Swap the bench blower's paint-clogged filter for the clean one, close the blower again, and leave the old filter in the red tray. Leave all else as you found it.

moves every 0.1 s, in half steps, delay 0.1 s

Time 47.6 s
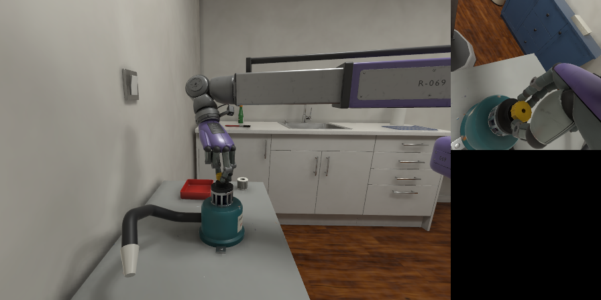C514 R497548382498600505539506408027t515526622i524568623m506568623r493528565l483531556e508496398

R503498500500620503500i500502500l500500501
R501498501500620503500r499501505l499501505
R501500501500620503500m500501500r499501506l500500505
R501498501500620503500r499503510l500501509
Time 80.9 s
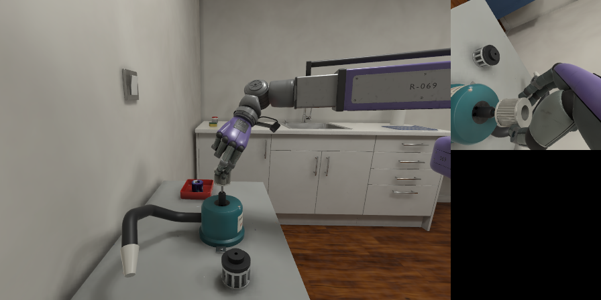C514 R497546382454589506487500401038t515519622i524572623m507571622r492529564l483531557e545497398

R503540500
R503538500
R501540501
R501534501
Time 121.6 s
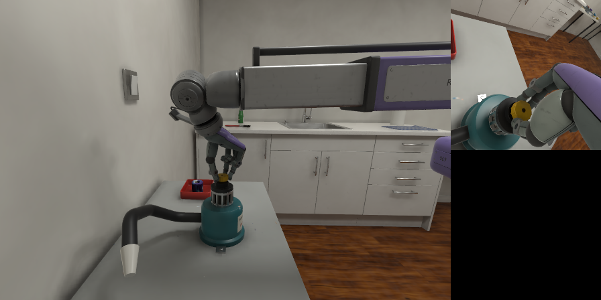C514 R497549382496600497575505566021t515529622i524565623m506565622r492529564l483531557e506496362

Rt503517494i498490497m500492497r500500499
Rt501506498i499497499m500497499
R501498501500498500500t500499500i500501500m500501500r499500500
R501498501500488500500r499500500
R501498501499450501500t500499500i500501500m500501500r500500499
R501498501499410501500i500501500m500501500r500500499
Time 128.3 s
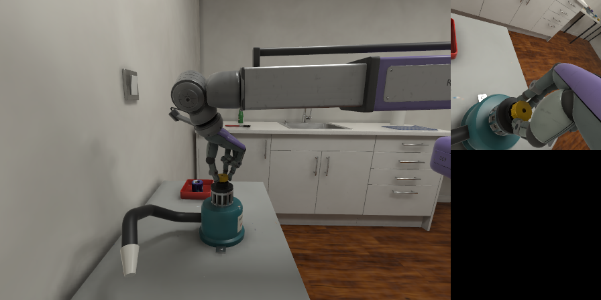C514 R497549382496600497574505567021t515529622i524565623m506565623r493529564l484531556e506497362

R501498501500500500500
Rt504522492l500500501
hold
Rt503517495i499489498m500491497
Rt501506498i500496499m500497499r500500499l501500500
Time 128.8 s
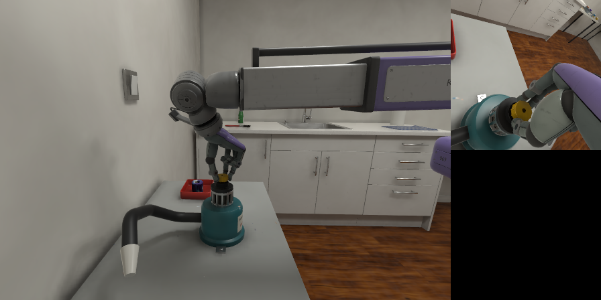C514 R497549382496600497575505566023t515527622i524566623m506566623r493529564l483531556e506497362

Rt499500500i500501500m500501500r500500501
R501498501500498500500t499500500r500500501
R501498501500488500500t500499500i499501500m500501500r499500500
R501498501500452500500i499501500m500501500r500500499
R501498501499414501500t500498500i500503500m500503500
R501498501500392500500t500495499i500508499m500506499r500500503l500500503
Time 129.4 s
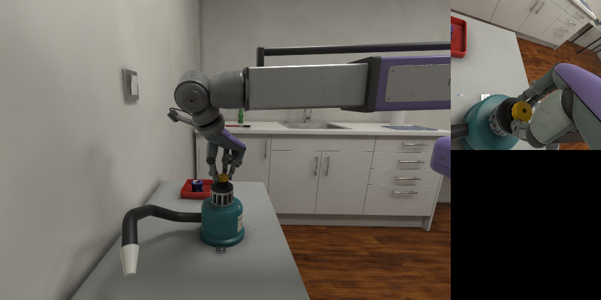C514 R497549382497600495552505585027t515526622i523568624m506568623r493529565l484531556e512496359

R501498501500386500500t500496499i500505499m500506499r499501507l499500508
R501498501500384500500t500498500m500503500r499501505l499500507
R503498500499382501500i500499500r499500503l499501509
R503498500500384503500m500499500r500501503
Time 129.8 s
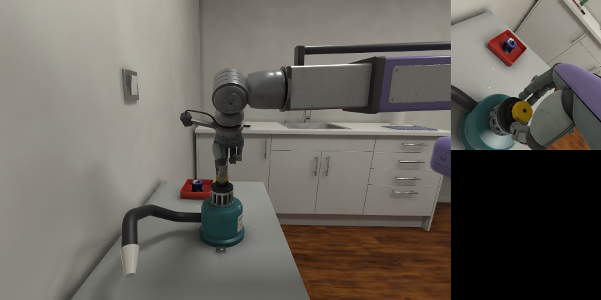C514 R497549382503600494478506597035t515522622i524573623m506573623r492530571l482531564e530496359

R503498503500386503500m500499500r500501503l500501506
R501498501500384503500r500501503l500502505
R501496501499386501500r499501503l501501502
R501496501499384501500r499501503l501501502
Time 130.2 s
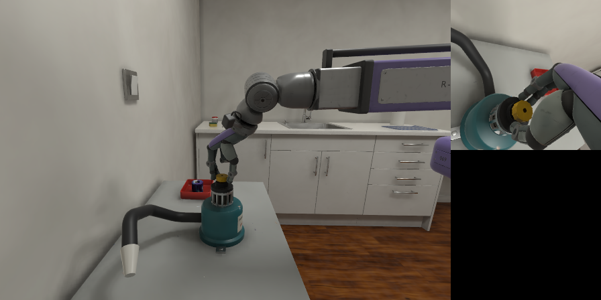C514 R497549382505600497422506562034t515523622i524572623m506572623r492531575l481532569e542496366

R503498503497384503500
R501498501497384503500
R501498501496384502500
R500496503497384500500
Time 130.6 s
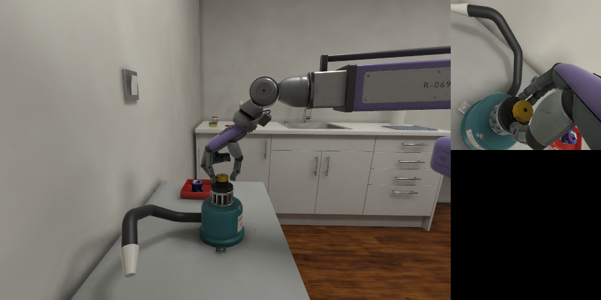C514 R497549382506600502402506480034t515523622i524572623m506572623r491532578l482532570e545496385

R500496503497384500500
R500496500497384500500
R500498500497384500500
R501498501496384499500
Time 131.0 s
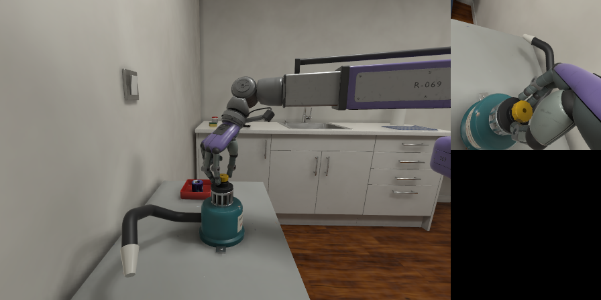C514 R497549382503600506444506417034t515523622i524572623m506572623r491532578l482532570e532496397

R501498501497382497500
R501496501497384497500
R503496500499392499500
R503496500499426499500
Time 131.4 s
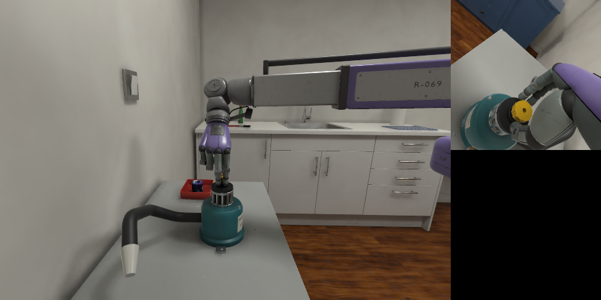C514 R497549382499600506509506401034t515523622i524572623m506572623r491532578l482532570e518496400

hold
hold
R501498501499500499500
hold
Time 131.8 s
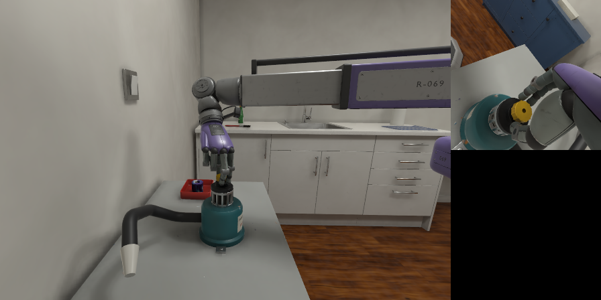C514 R497549382498600505531506405034t515523622i524572623m506572623r491532578l482532570e510496398

Rt500504500i500495500m500497500
Rt500505500i500494500m500496500
Rt500505500i500494500m500495500
Rt500504500i500493499m500495500
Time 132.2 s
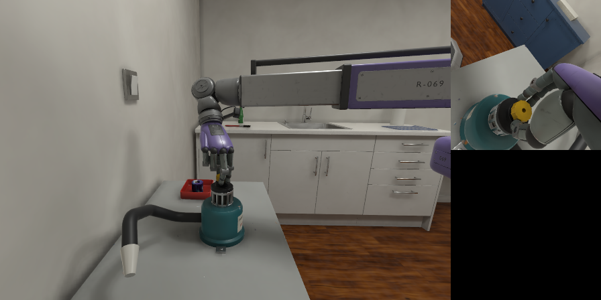C514 R497549382498600505531505405026t515526622i524567623m506569623r491532578l482532570e510497399

Rt500499500i500498500m500496500
Rt500499500m500495500
Rt501506498i499496499m500498499
Rt502515496i499491498m500495498r500499496l501500497
Rt502519494i499489497m500492496l502499496
Rt501516495i499490498m500493497r500499496
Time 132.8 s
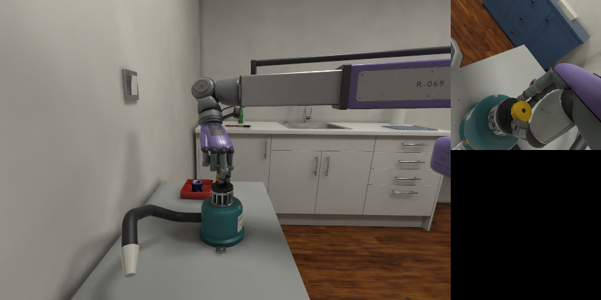C514 R497549382498600505531505405023t515528622i524565623m506566623r491531576l482532569e510497399

R503498500500522500500m500492497r500499496l502499496
R503498500500564500500r500499496l501499496
R501498501500600500500r500499496
R501498501500616500500t503517495i498490498r500499496l501500496
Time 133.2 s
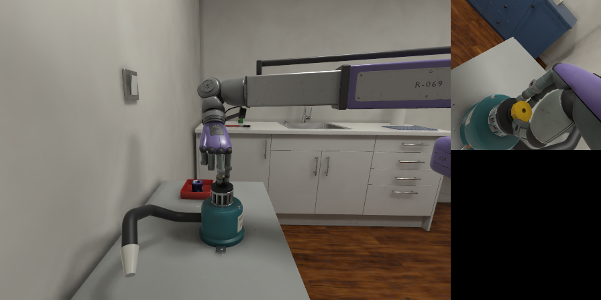C514 R497549382500600505506505400022t514528622i525565623m507565622r491530572l483530563e514497400

R501498501501618501500t504519494i498489498m499491497r500499496l501500496
R501496501501618501500t504521492i497488497m499490496r500499496
R501498501501618501500t505522492m499489496r500499496l501500497
R503498503501618501500i498488497r500500496
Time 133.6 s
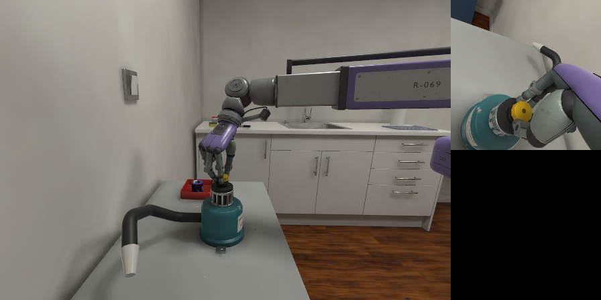C514 R497549382505600504434506425021t514528622i524565623m506565622r492529568l483530559e532496397

R503498503501618501500i498487497m500490496r500500496
R501498501503618503500
R503496500503618503500
R503496500503616503500
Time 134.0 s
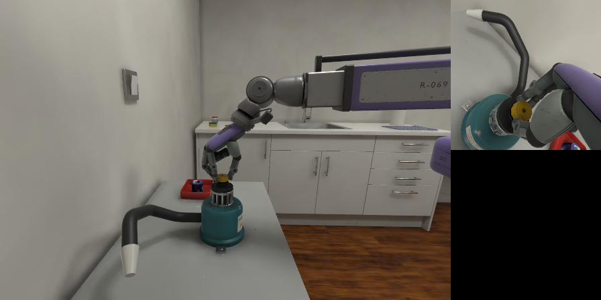C514 R497549382506600499400506504021t515529622i524565623m506565622r492529565l483530557e546496381

R503498500501618501500
R501498501503616500500
R503496503503618500500
R503496503503618500500
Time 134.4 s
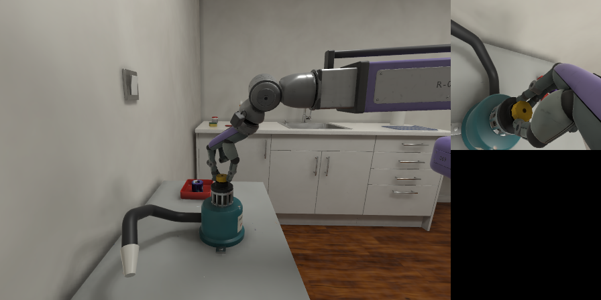C514 R497549382504600495432506573021t513529622i524565623m507566622r492529565l483530557e542496366

R501496501503618500500
R501496501501618499500
R503496500501618499500
R504496501500618497500t507522492m499489496r500500497l500501500
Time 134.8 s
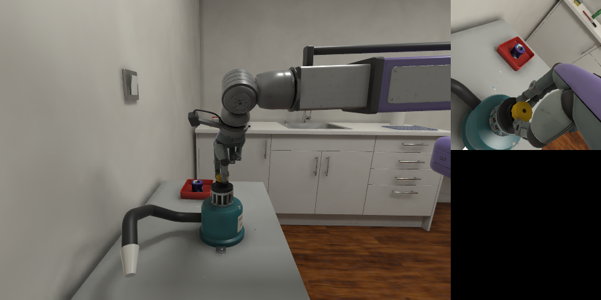C514 R497549382499600494494506600021t512529622i524564623m507566622r492529565l483530557e530496359

R503496500500594497500
R503496500500550497500
Rt510522492m499488495
hold
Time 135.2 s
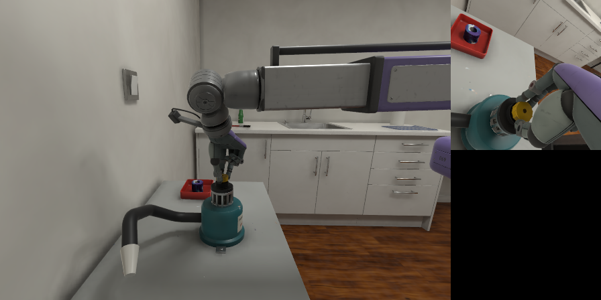C514 R497549382497600496544505589021t510529621i525564623m506566623r492529564l483531556e514497359

Rt512522492
Rt509517495i498490498m500491497r500500499
Rt503506498i499497499m500497499
Rt499500500i500501500m500501500r499500500l500500499
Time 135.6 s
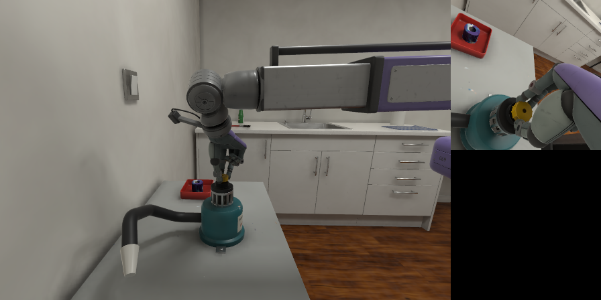C514 R497549382498600495544505589022t511528621i525564623m506567623r492529564l483531556e514497359

Rt499499500r499500500l500500499
R503494500t500499500i499501500m500501500r500500499l500500501
R503488500500496500500i499501500m500501500r501500500l500500501
R501480501501490501500t501497500i499502500m500503500
R504464501505486510500t502494500i499507499m500506500r500500503l500500502
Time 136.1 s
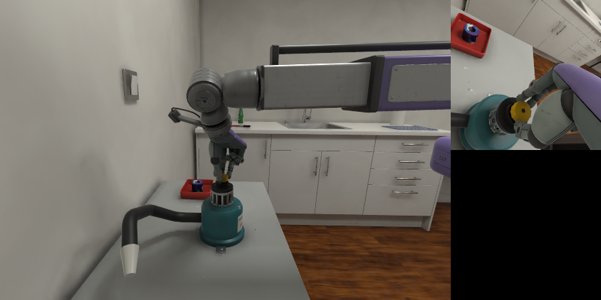C514 R497548382498600495543505590026t510527622i525568624m506569623r492529564l482531556e515495358

R508448500508484518500t503491500i499512498m500509500l500500508
R518436498512486528500t503490500i499512499m500511500r499501509l500500510
R525432496514488532500t503489500i500511500m500511500r499501506
R534430496515488534500t502489501i500509501m500511500r499501504l500501507
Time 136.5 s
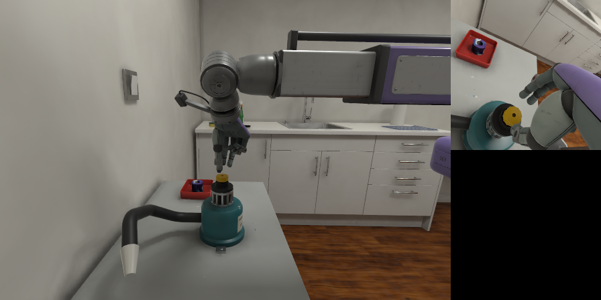C514 R498538382485599501534505594047t513517622i524579622m506579623r492529571l482531564e527487355

R542428496515488534500t501489500i500509500m500511500r500501503l500502506
R548432493515490534500m500507500r500501503l501501504
R549440494514490529500m500503500r500501503
R540454496509492522500r500501503l501501502
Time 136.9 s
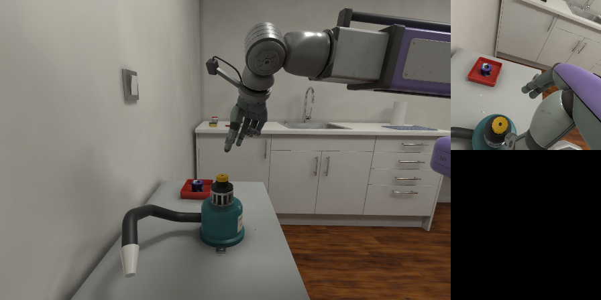C514 R504526381466594507526502596068t515506622i524589623m506590623r492530575l481532569e543482352

R527470498506494514500
R514484500503498508500
hold
hold
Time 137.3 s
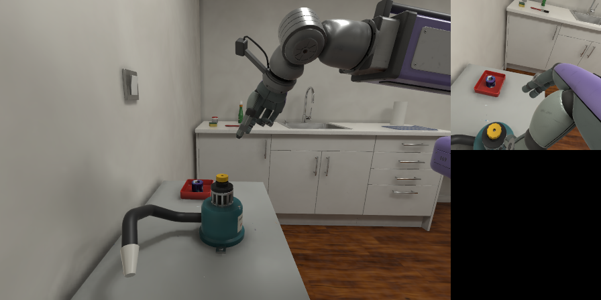C514 R510519380455589510522500598070t515505622i524590622m506591623r492531578l482532571e554479350

hold
hold
hold
hold
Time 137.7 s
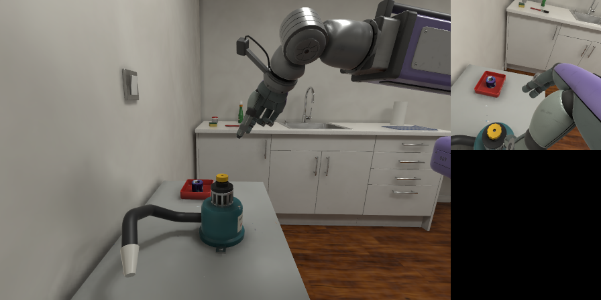C514 R510519380454588510522500597070t515505622i524590622m506591623r492531578l482533571e554479350

hold
hold
hold
hold
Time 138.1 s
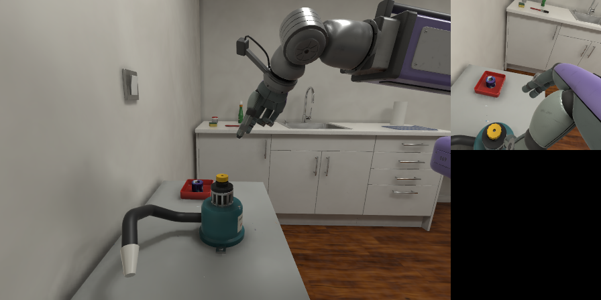C514 R510519380454588510522500597070t515505622i524590622m506591623r492531578l482533571e554479350

done
